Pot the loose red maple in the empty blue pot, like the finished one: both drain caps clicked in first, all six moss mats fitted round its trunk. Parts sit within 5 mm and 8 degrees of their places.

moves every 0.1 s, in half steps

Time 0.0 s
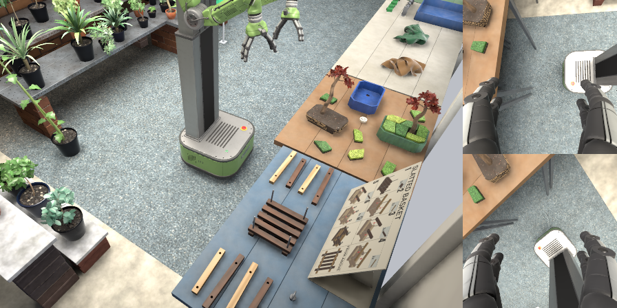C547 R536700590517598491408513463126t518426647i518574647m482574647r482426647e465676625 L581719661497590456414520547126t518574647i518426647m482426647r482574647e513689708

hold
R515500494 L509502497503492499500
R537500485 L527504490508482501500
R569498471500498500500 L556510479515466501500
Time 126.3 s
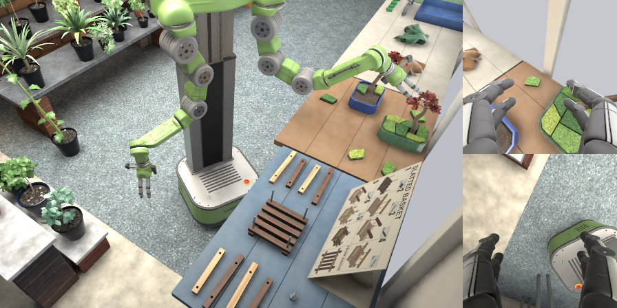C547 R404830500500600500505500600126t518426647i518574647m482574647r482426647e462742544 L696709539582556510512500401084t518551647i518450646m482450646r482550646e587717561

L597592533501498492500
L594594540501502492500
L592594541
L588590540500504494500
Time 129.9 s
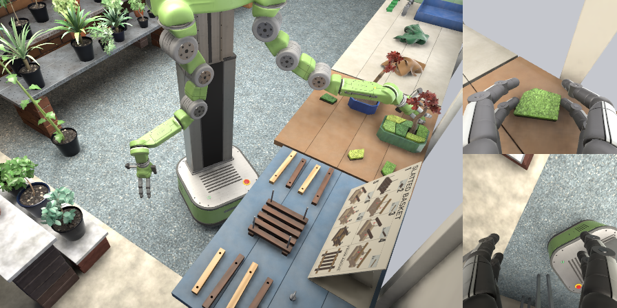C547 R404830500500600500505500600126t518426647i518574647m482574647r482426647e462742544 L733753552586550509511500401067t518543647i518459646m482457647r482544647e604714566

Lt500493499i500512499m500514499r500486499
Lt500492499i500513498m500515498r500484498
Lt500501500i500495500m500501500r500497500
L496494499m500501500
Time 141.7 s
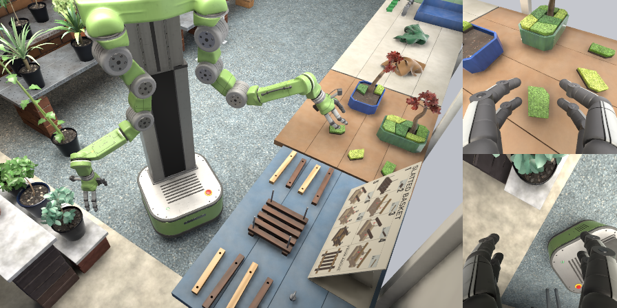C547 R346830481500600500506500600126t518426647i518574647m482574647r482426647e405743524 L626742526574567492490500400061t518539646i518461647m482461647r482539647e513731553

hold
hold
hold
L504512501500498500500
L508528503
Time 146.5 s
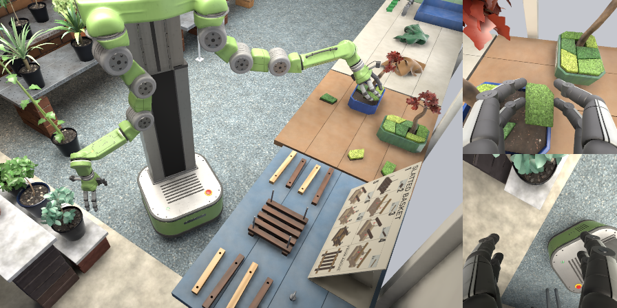C547 R346830481500600500506500600126t518426647i518574647m482574647r482426647e405743524 L673732561567568469458500409042t518529647i518471647m482469647r482531647e555700571

Lm500513497
hold
Lr500486497
hold
Lm500514497
Lr500485496
L496496501
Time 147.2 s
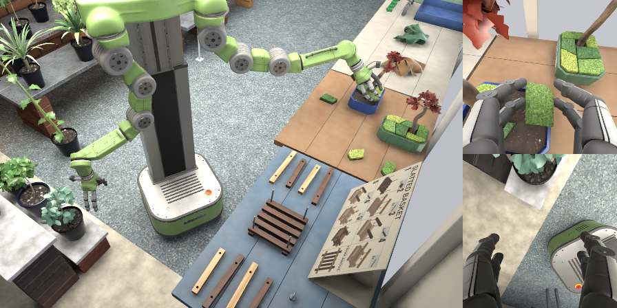C547 R346830481500600500506500600126t518426647i518574647m482574647r482426647e405743524 L673732561567568469458500409042t518529647i518471647m482469647r482531647e555700571

hold
Lm500515497r500485496
hold
Lr500484496
Lm500516497
L499502504502502501500
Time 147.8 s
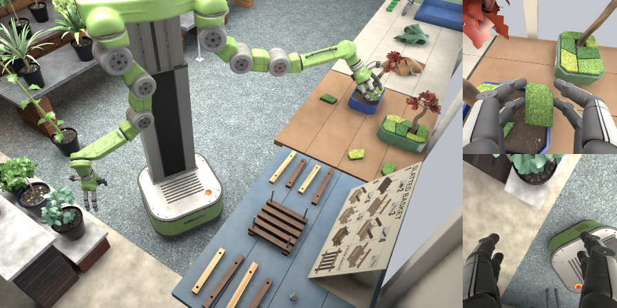C547 R347830481500600500506500600126t518426647i518574647m482574647r482426647e405743524 L673732561567568469458500409042t518529647i518471647m482469647r482530647e555700571

L499510508
L499518510m500517496
L498522506r500484495
L499520502500500500500m500518496
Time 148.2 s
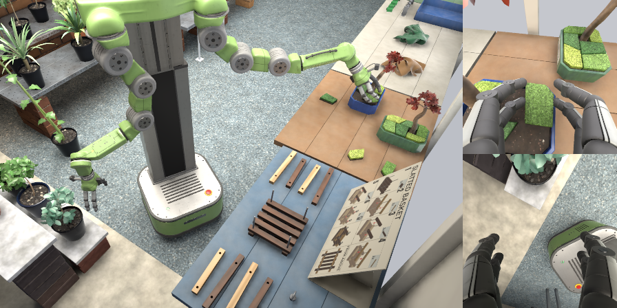C547 R347830481500600500506500600126t518426647i518574647m482574647r482426647e405743524 L673736562566568469457501410042t518529647i518471647m482469647r482530647e555700572

L497518501
L497512501t500506500i500494500m500512497r500490497
Lt500508500i500492500m500508497r500493497
Lm500507497r500494498
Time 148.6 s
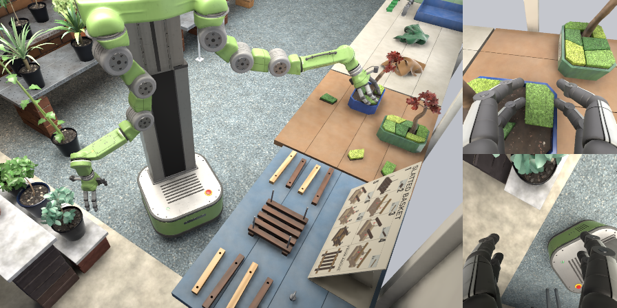C547 R347830481500600500506500600126t518426647i518574647m482574647r482426647e405743524 L673739563566569469457501410051t518534647i518467647m482469647r482531646e555701572

Li500496500m500506497r500495498
Lm500505498r500496499
Lm500503499r500497499
L498498499m500502500r500497500
Lm500501500r500498500
Lm500500501r500499500
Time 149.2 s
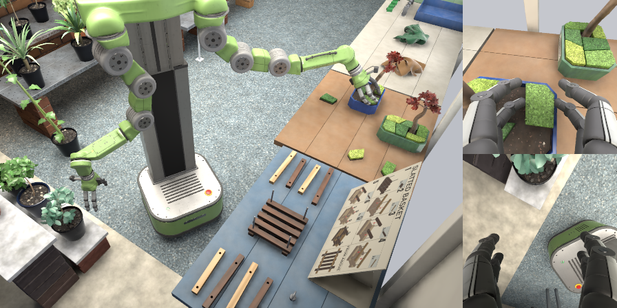C547 R347830481500600500506500600126t518426647i518574647m482574647r482426647e405743524 L673739562566569469457501410058t518537647i518463647m482468645r482532646e556701572

Lm500499500r500500501
Lm500498500r500501500
Lm500498500r500502500
Lm500496501r500503501
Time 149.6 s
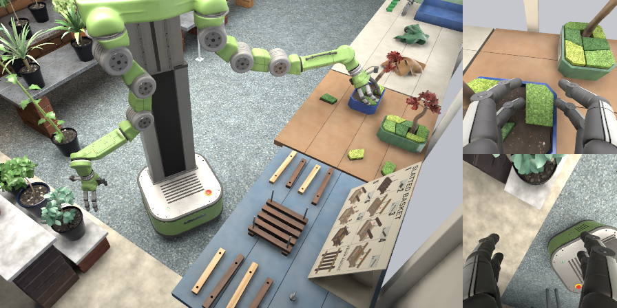C547 R347830481500600500506500600126t518426647i518574647m482574647r482426647e405743524 L673739562566569469457501410058t518537647i518463647m482466646r482534646e556701572

Lr500504501
hold
Lm500498500
Lm500499500
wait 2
L495480503
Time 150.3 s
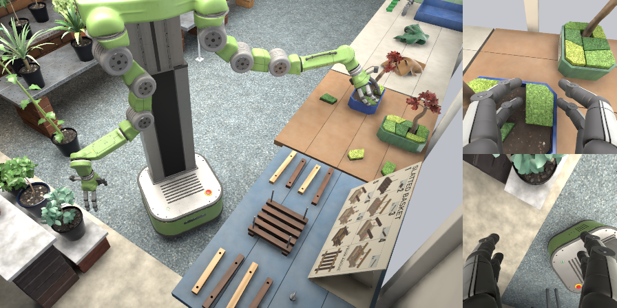C547 R347830481500600500506500600126t518426647i518574647m482574647r482426647e405743524 L673739562566569469457501410058t518537647i518463647m482463647r482537647e556701572

L488466504500498500500t500503500i500497500m500497500r500503500
L473460512500490500500t500508500i500491500m500492500r500508500
L452470518499480497500t500511500i500488500m500488500r500512500e454552493
L428490526497464491500e419588483
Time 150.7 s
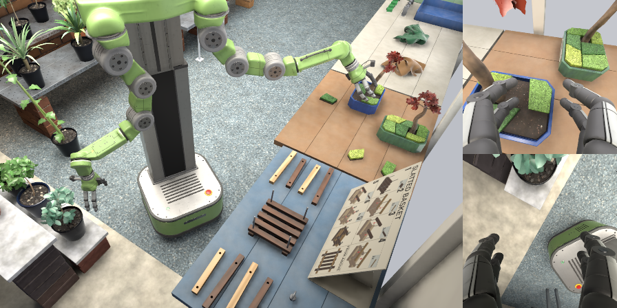C547 R347830481500600500506500600126t518426647i518574647m482574647r482426647e405743524 L668733565568568474463501407073t518545647i518456647m482456647r482544647e550706571

L411512531496448488500e394604475
L402522534496440486500t500502500e384596467
L402522534499438485500e389582467
L402524534501436484500e394566469
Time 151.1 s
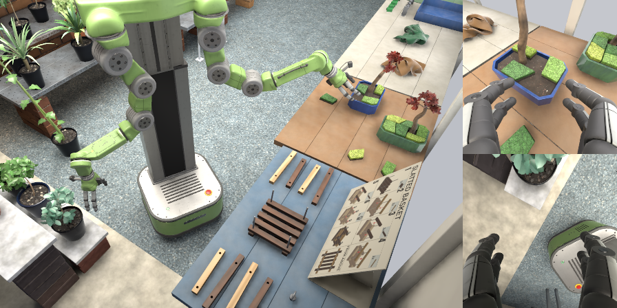C547 R346830481500600500506500600126t518426647i518574647m482574647r482426647e405743524 L647736573580559506508500400082t518549647i518451647m482451647r482549647e528725566

L406524536503436484500e404552472
L413522534504442487500e419540477
L423520529506448489500e439530481
L444514521505462491500e461520489
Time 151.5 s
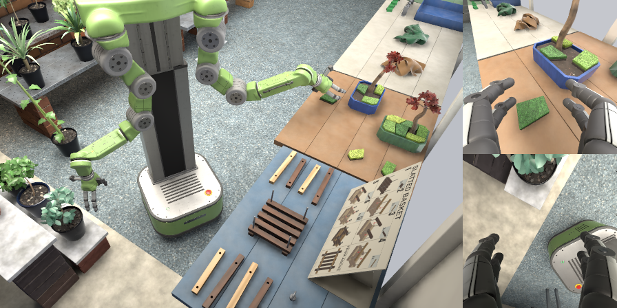C547 R346830481500600500506500600126t518426647i518574647m482574647r482426647e405743524 L630741580576552538545500411082t518549647i518451647m482451647r482549647e511734561

L466506514504476493500
L483504507501488496500
L493502502500494500500
hold
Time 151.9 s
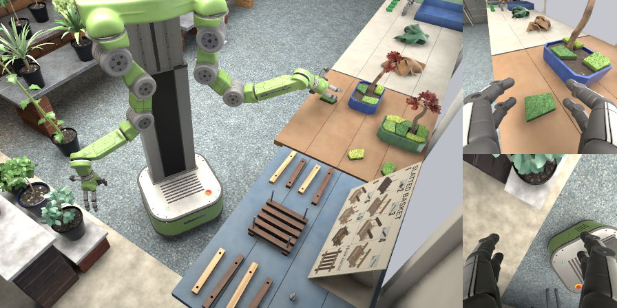C547 R346830481500600500506500600126t518426647i518574647m482574647r482426647e405743524 L627742582574550545552500415082t518549647i518451647m482451647r482549647e508735560

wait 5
L499500502
hold
hold
hold
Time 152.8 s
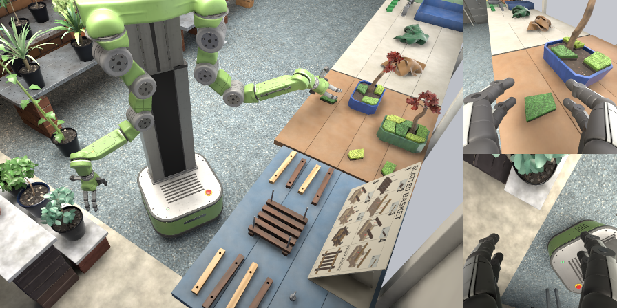C547 R346830481500600500506500600126t518426647i518574647m482574647r482426647e405743524 L627742582574550545552500415082t518549647i518451647m482451647r482549647e508735560

Re497490497 L504512501e496494501
L507526504
L511538506
L511540506501502498500
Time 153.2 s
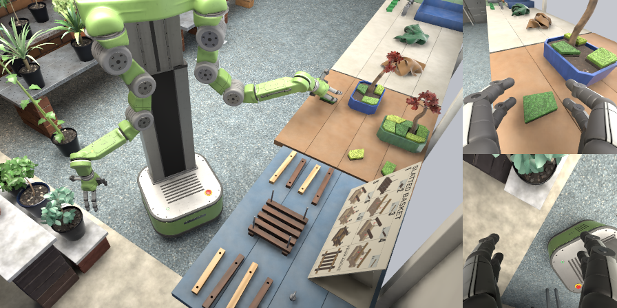C547 R346830481500600500506500600126t518426647i518574647m482574647r482426647e405742524 L629747583574550545552500415082t518549647i518451647m482451647r482549647e508735560

L511536506
L509528505
L503516503
L499504502
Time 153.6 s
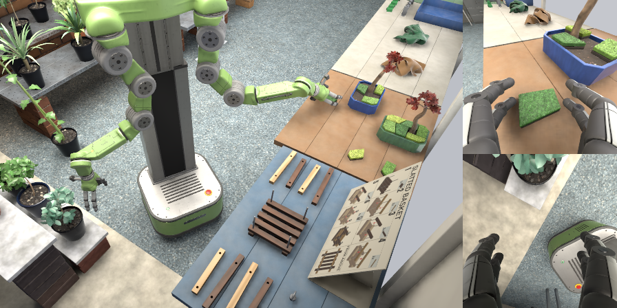C547 R346830481500600500506500600126t518426647i518574647m482574647r482426647e405742524 L631753583574550545551500414082t518549647i518451647m482451647r482549647e508736560

hold
Lt500496500i500503500m500503500r500498500
Lt500494500i500505500m500505500r500492500
Li500505500r500490500
Li500505500m500505500r500496500
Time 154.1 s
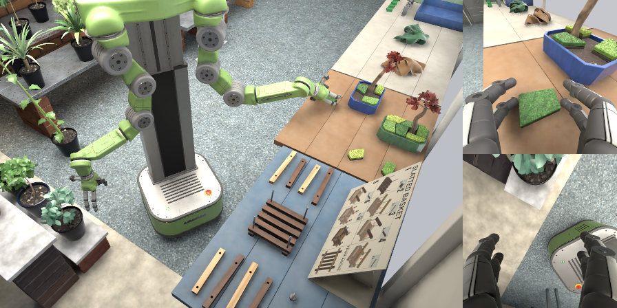C547 R346830481500600500506500600126t518426647i518574647m482574647r482426647e405742524 L631753583575550545551500414073t518544647i518455647m482454647r482543647e508736561

Li500505500m500505500r500496500
Lt500497500i500505500m500505500r500498500
Lt500498500i500503500m500503500r500496500
Lt500495500i500507500m500508500r500491499
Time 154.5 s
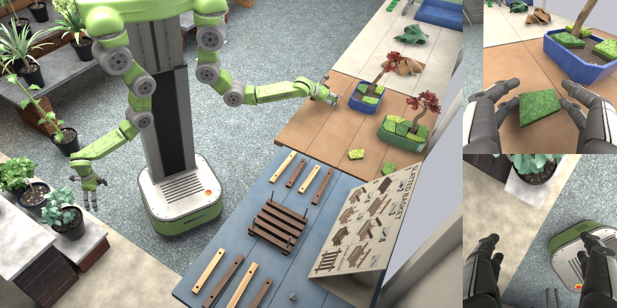C547 R346830481500600500506500600126t518426647i518574647m482574647r482426647e405742524 L631753583575550545551500414066t518542647i518460647m482457647r482542647e508736561

Lt500492499i500512499m500514499r500485498
hold
L497496501t500502500i500495500m500503500r500499500
L497482501m500504500
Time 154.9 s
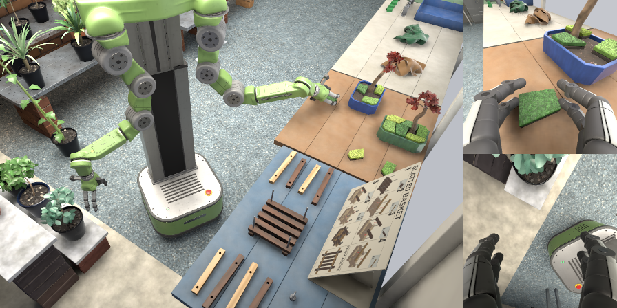C547 R346830481500600500506500600126t518426647i518574647m482574647r482426647e405742524 L631753583575550545551500414051t518536646i518469646m482457647r482540647e508736561

L500464506500498500500
L504450525500492500500i500497500m500505499r500497500
L511444548500486500500m500506499
L516446573500480500500r500496500
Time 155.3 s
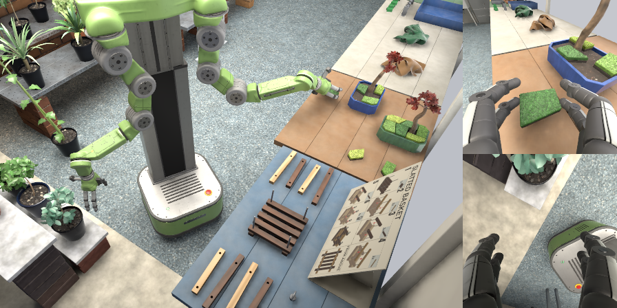C547 R346830481500600500506500600126t518426647i518574647m482574647r482426647e405742524 L631745587573549547554500416062t518540646i518461646m482458647r482542647e512734561

L518448591500476500500m500506500r500495500
L515446598500476500500
L512444597500476500500t500497500i500503500m500502500r500499500
L508444589500478500500t500495500i500505500m500501500
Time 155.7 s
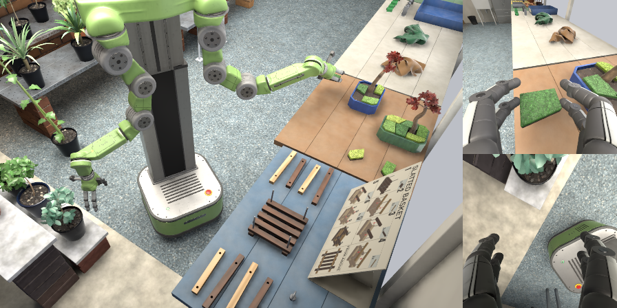C547 R347830481500600500506500600126t518426647i518574647m482574647r482426647e405742524 L635733608563550560569500427062t518539646i518461646m482458647r482543647e523728565

L505450578500482500500t500495500i500505500m500501500r500500499
L502462558500486500500t500499500i500501500r500499500
L498476537500490500500t500498499i500505499m500507499r500493499
L499486516t500494499i500510498m500513499r500487499
